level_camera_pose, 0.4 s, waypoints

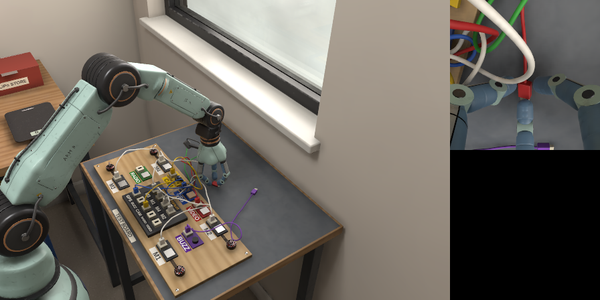R -32 910 1024, 7 100 -4, 86 -4 51, 21, tips 0 -19 147, 16 9 146, -16 9 146. Base. Camera 934, 0 61 79, 100 0 0
R492728506507600496586496551021t500500500i500500500m500500500 B500500500

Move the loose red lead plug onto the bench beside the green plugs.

R493729506507600496586496550021i500500501
